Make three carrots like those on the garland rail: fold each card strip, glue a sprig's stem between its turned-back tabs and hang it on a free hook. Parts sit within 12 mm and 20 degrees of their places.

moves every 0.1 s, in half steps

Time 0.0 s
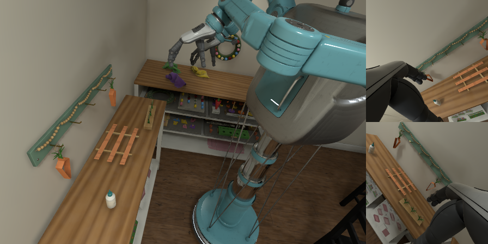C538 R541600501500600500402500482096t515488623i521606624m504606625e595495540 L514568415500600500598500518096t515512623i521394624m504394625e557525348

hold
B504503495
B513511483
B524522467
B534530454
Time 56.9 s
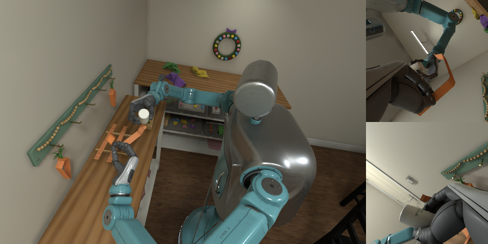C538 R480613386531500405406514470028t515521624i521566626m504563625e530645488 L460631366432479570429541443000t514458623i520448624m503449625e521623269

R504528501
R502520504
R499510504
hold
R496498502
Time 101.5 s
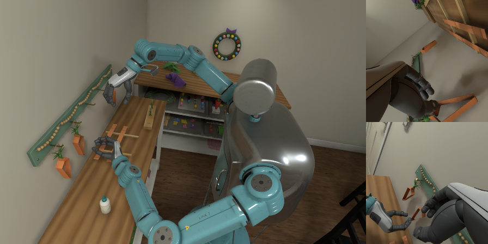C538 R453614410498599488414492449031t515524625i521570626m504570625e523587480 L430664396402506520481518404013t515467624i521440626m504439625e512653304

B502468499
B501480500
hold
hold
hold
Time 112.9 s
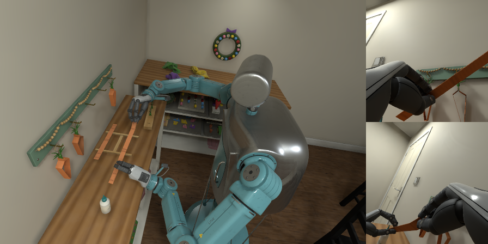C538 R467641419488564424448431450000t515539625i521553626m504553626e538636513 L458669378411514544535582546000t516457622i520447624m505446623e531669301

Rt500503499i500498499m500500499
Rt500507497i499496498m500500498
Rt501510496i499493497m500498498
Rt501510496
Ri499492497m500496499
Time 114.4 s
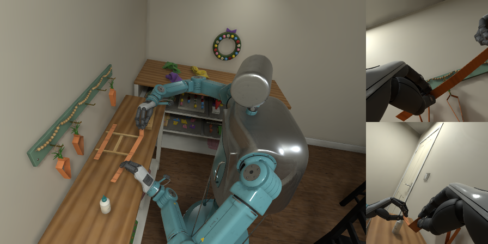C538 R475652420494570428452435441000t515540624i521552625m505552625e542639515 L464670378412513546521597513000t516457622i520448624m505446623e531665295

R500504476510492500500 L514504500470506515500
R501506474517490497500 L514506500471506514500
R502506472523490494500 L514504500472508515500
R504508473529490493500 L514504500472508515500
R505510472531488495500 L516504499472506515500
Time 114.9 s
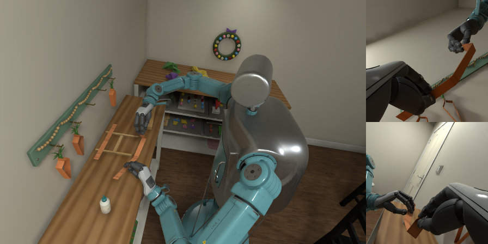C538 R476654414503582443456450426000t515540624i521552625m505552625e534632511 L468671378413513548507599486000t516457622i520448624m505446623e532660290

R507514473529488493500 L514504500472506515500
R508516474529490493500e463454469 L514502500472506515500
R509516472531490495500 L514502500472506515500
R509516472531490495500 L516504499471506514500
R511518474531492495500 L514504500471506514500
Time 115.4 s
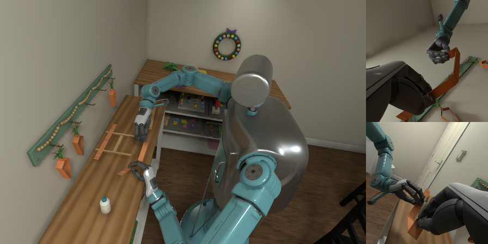C538 R478659408513594467462474411000t515540624i521552625m505552625e525621502 L472672378414514549493592462000t516457622i520448624m505446623e533656285

R511520474531492495500 L514504500472506515500
R511520474531492495500 L514504500472508515500
R511520471531492495500 L514504500472508515500
R508516474529494496500 L514504500474506513500
R508514479527496497500 L512502501478504511500
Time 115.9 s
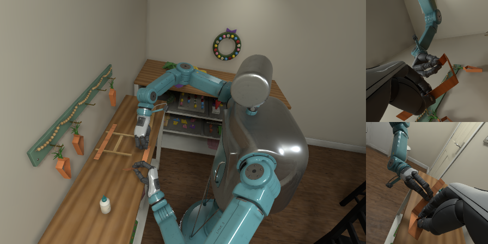C538 R481664402518598495467501406000t515540624i521552625m505552625e517613490 L475673378415514550479578442000t516457622i520448624m505446623e534650281

R506510485519498497500e485476462 L507502500485504507500e497484493
R503504492508498499500e494486481 L503500500495502504500
L500498500499500502500
hold
hold
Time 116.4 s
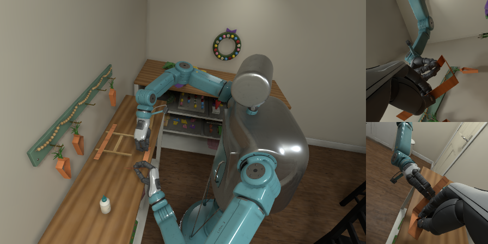C538 R482665401519598501468507405000t515540624i521552625m505553625e515610485 L476673378415514550476575438000t516457622i520448624m505446623e533648280

R492484497 L498500506497500500500
R485468497497498500500 L498500513495500504500
R481458496496498502500 L496498519492500504500
R480462501492498504500 L494498523492498504500
R486470520481500509500 L493496527489498505500
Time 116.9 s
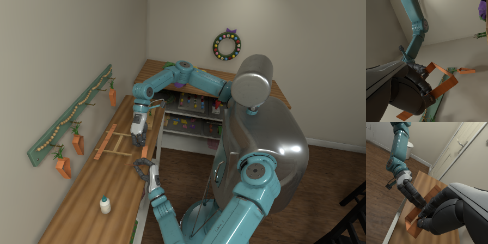C538 R478657400518598498469504405000t515540624i521552625m505552625e515608484 L475673382414514549475571435000t516457622i520448624m505446623e532649281

R495480545468502512500 L493498531488500506500
R501490562461504514500e550542596 L493496534485500507500
R500494563460504516500 L493498534485498507500
R498494552469502513500 L493496531485498507500t504472485
R495492543480500508500 L493496531487500508500
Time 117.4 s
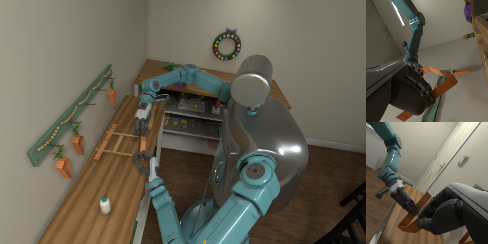C538 R477654413505595468468471410000t515540624i521552625m505552625e526619504 L473672390413515546471561426000t516457622i520448624m505446623e528651285

R489488526495498504500 L493496531488500506500
R484484513507496500500 L493498531487498505500
R483482503516494499500t502510497m500498499 L493498531485498507500
R486486500516494499500 L494500530485500507500e481500521
R486488495518496498500 L493498527488500506500e482498519
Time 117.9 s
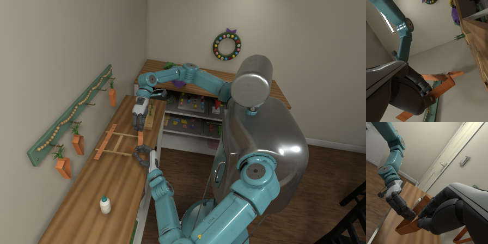C538 R473650416505596473472475407000t516540624i521552625m505553625e525617503 L471671398411515544468550419000t516457622i520448624m505447623e524653291

R485488490518496498500 L494498523489498505500e486500517
R487488484518496498500 L495498518492498504500e490500515
R490494483518496498500 L497500515493500503500
R494506488519498497500 L499500509
R499518494518498495500t501508497i499495498m500498499
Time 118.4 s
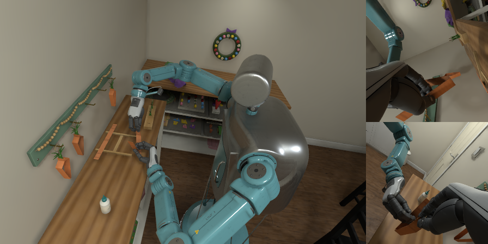C538 R470649414508599489475492404000t516540624i521552625m504553625e519610494 L470671403411515543467543416000t516457622i520448624m505447623e522652294

R501514498t500503499i500498499m500499499
Rt500499500i500501500m500501500
R500500500500500500500t500499500i500501500m500501500
Rt500498500i500502500m500502500
Rt500498500i500502500m500503500
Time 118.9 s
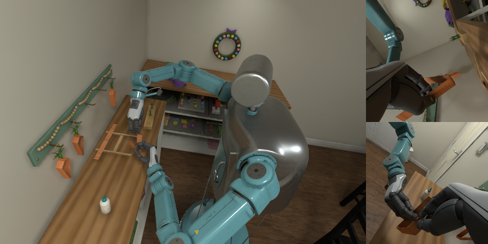C538 R470651414510599494475496403001t515538625i521554625m504555625e518610492 L470671403411515543467544416000t516457622i520448623m505447623e522652294

Rt500494500i500506500m500506500
Rt500494500i500507500m500506500
hold
hold
R500496500t500498500i500502500m500502500
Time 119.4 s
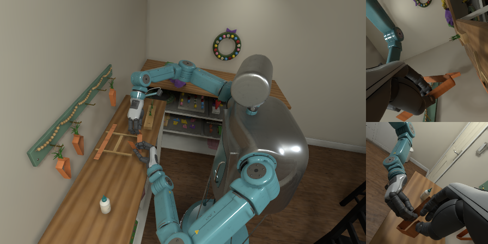C538 R470651414510599494475496403014t515532624i521561625m504561625e518610492 L470671403411515543467544416000t516457622i520448623m505447623e522652294

R499480502t500497500i500503500m500503500
R496460499503500500500t500498500i500502500e498472489
R490454486515498496500t500497500i500503500m500503500
R487458469529496493500 L500500500
R486474454538496490500t500498500m500502500
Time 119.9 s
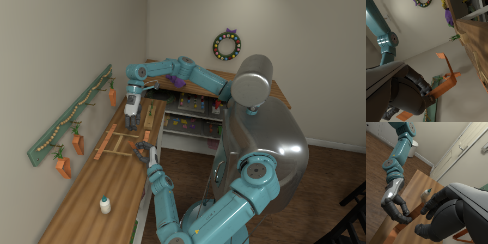C538 R469642410513599507477510403021t515529624i521565625m504565625e516602484 L470671403411515543467544416000t516457622i520448623m505447623e522652294

R485488448544496489500
R485506438541496490500
R484520428535496492500
R488532433521498498500
R492534448510498500500
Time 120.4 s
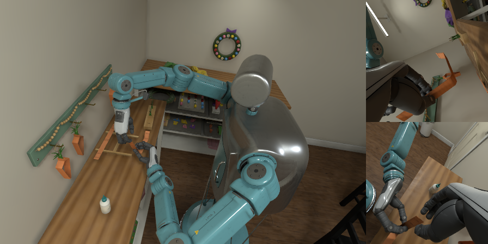C538 R465645395519592535482539410022t515528624i521565625m504566625e511599449 L470671403411515543467544416000t516457622i520448623m505447623e522652294

R494524474502500501500
hold
hold
R500498500
hold
hold
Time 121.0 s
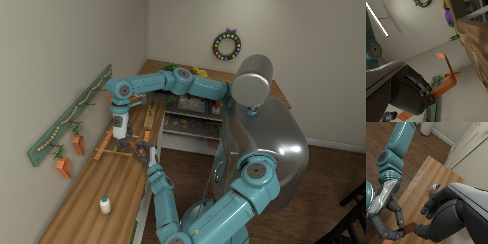C538 R465647393519591536482539410022t515528624i521565625m504566625e511601444 L470671403411515543467544416000t516457622i520448623m505447623e522652294

R502512504501500498500t500502500i500498500m500498500
R501522508500500497500t500504499m500499500
R502528511t500503500m500498500
R504526512t500501500m499500500
R504518508t500504499i500497499m500499499
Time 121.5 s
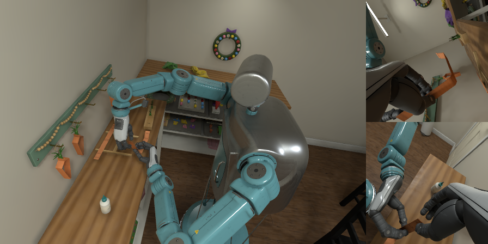C538 R466652395520591535482539410018t515531624i521564625m504564625e510604448 L470671403411515543467544416000t516457622i520448623m505447623e522652294

Rt500501500i500498500m500498500
Rt500501500i500499500m500499500
Rt500503499i500498499m500499500
Rt500503500i500497500m500497500
Rm500496501
Rt500502501i500498501m500496501
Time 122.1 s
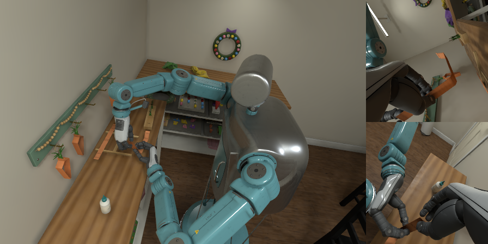C538 R466653396520591535482539410011t515535624i521560625m504562625e510604448 L470671403411515543467544416000t516457622i520448623m505447623e522652294

Rt500502500i500496500m500495500
Rt500503500i500496500m500494499
Rt500504500i500495500m500494499
Ri500495500m500495500
Rt500504500i500495500m500496500
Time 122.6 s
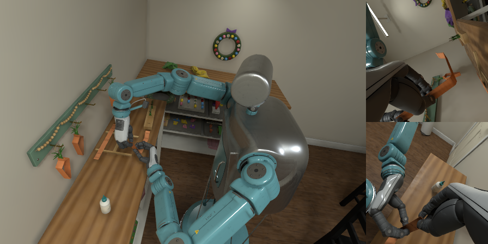C538 R466653395520591535482539410000t515539624i521554626m504553625e510604448 L470671403411515543467544416000t516457622i520448623m505447623e522652294

Rt500501500i500499500m500500499
Rt500505498i500498498m500500499
Rt501508497i499497498m500499499
Rt501507497
Ri499495499m500496499
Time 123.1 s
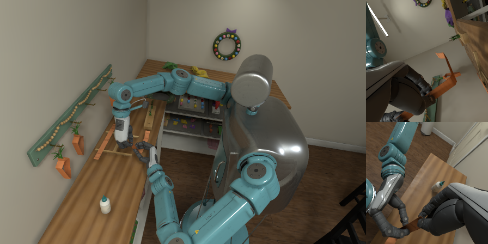C538 R466653396520591535482539410000t515540624i521553625m504553625e510604448 L470671403411515543467544416000t516457622i520448623m505447623e522652294

hold
Ri500495498
Rt501507498m501498499
hold
hold
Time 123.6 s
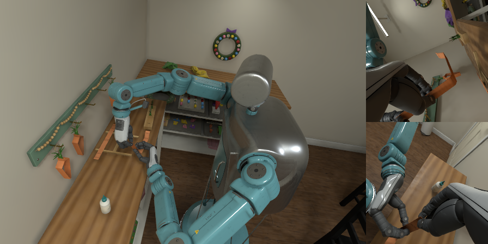C538 R466653396520591535482539410000t515540624i521552625m504552625e510604448 L470671403411515543467544416000t516457622i520448623m505447623e522652294

R503496507492500501500
R502494514485500504500
R503494519479502505500
R505496521478502504500
R508504530478504504500
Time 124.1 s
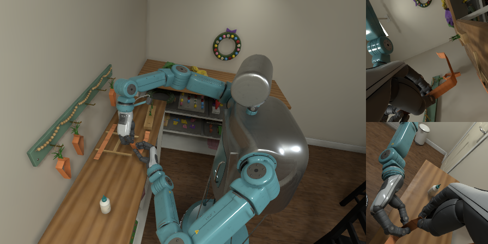C538 R467652399517596521480524405000t515540624i521552625m505552625e510605461 L470671403411515543467544416000t516457622i520448623m505446623e522652294

R510512538475504504500
R511516537474504506500
R509518528474502506500
R506518519474502506500
R504518512474504506500
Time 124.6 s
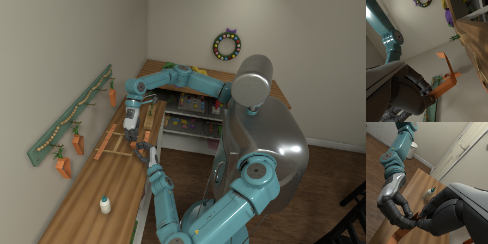C538 R469656405511599498476501403000t515540624i521552625m505552625e513612482 L470671403411515543467544416000t516457622i520448623m505447623e522652294

R503516509474504506500
R504514508475502504500
R504514508475502504500 Lt503473486i498523487
R503514507474504506500
R502514504477504506500i500497499
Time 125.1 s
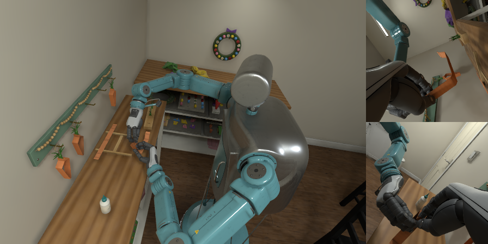C538 R469660406506597475474477406000t515539624i521552625m505552625e518623493 L470671403411515543467544416000t516457622i522448624m505447623e522652294

R503510502481502503500 Lt503472485i497521488
R500498500498500499500e498496499
R498486496518498495500e483462479
R495476489531496495500e473442459
R493476485535496492500t500506498i500498499
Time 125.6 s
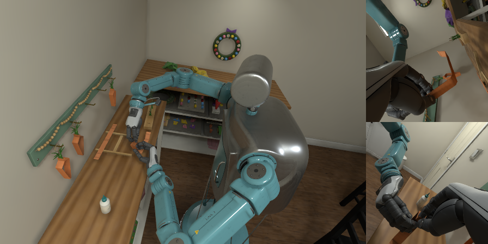C538 R469657406508598483475486404000t516539624i521552625m505552625e517620491 L470671403411515543467544416000t516457622i522448624m505447623e522652294

R491476484533496491500t500502500i500499500m500499500
R494480484529496493500t500499500i500501500m500501500
R498488489518498495500t500499500i500501500m500501500
Rt500498500i500502500m500502500
Rt500498500i500503500m500503500
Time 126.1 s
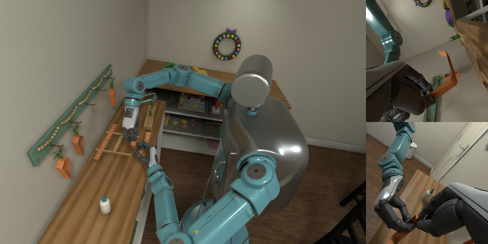C538 R468654404513599500476503403001t515537624i521554625m505554625e513611480 L470671403411515543467544416000t516457622i522448624m505447624e522652294

Rt500494500i500507500m500507500
Rt500492500i500510500m500510500
hold
hold
hold
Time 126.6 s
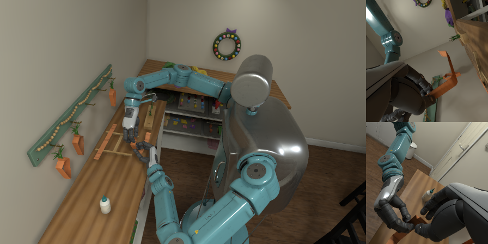C538 R468654404513599500476503403019t515529624i521564625m505564625e513611480 L470671403411515543467544416000t516457622i522448624m505447624e522652294

R491472499501498508500t500496500i500504500m500504500
R484446499500494517500t500498500i500502500m500503500
R478450497500490534500t500493500i500507500m500507500
R475476497501486547500t500497500i500502500m500502500e511480520 L501498496502500501500
R472490498501486554500t500493500i500507500m500506500e514486529 L501482474505500506500
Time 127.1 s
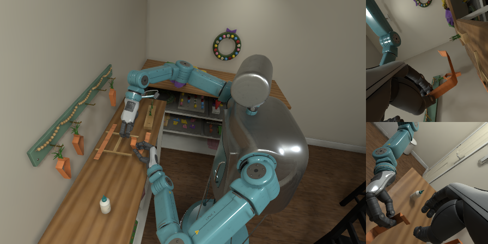C538 R463646404491600501482499402030t515524624i521570625m505570625e514607482 L470671403411514543467544416000t516457622i522448624m505447624e522652294

R475494497500484556500t500498500i500502500m500502500e514494532 L503462446512502511500
R473494496500484556500t500494500i500506500m500506500 L505444423517504514500t504472485
R472494498500484556500t500498500i500502500m500502500 L506434414519504518500
R472496498501484554500t500494500i500506500m500506500 L507432410519504518500
R472498498501484554500t500498500i500502500m500502500 L505432409519506518500
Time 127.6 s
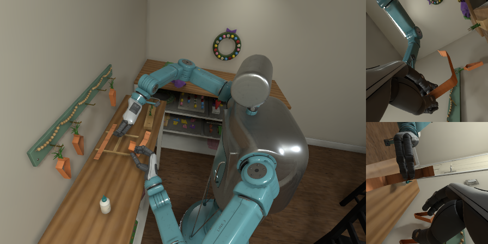C538 R454644403444583497498495400042t515519624i521576625m505575625e517607489 L472656384411497546459550424000t516457622i522448624m505447624e530644280

R472500495500486556500t500494500i500505500m500505500 L505432409521506519500
R474504492500486556500t500498500i500501500m500502500 L505434409521504519500
R479514478501484554500t500494500i500505500m500506500 L505434409522504518500
R486528461502484553500t500498500i500502500m500502500 L504432407522504518500
R499544436501488547500t500494500i500506500m500505500 L503432409521504519500
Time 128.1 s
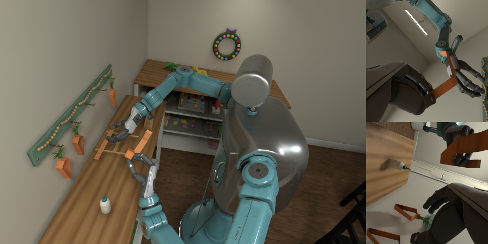C538 R447645398413547487514499401054t515513624i522581625m504582625e517618491 L473638360416474547447555436000t516457622i522448624m505447624e542634269

R514556417499492536500t500498500i500502500m500501500 L503434412521504519500
R527562409500498522500t501496500i500504500m500504500 L504440420517504517500
R533564411i500502500m500502500 L504452435515502513500
R537562411502504501500t500497500i500502500m500503500 L502472462509502509500
R540562411502504494500
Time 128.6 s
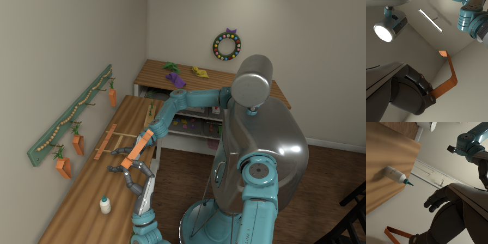C538 R454662373407533486516502401063t515508624i522586625m504586625e515643474 L475624342422457545438556445000t516457622i522448624m505447624e549629265

R543562413501506488500t500499500
R545564414500506486500
R541566417500506483500
R529570423500506483500e510520419 L500500500
R505570447501504488500e505504440
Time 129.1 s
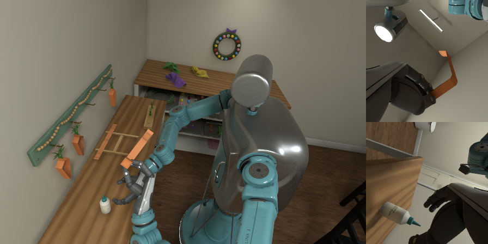C538 R464680352411545491510500401064t515507624i522586625m504587625e518654452 L474624342422457545438556445000t516457622i522448624m505447624e548629265

R482564473e505504462
R481540492500500497500
R492514497
hold
hold
hold
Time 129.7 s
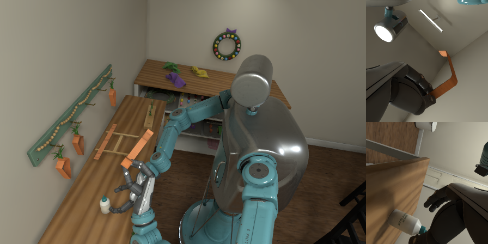C538 R461686350412547491510500400064t515507624i522586625m504587625e518655447 L474624342422457545438556445000t516457622i522448624m505447624e548629265

R486510500
R472520498
R463528496
R463530494
R465528495
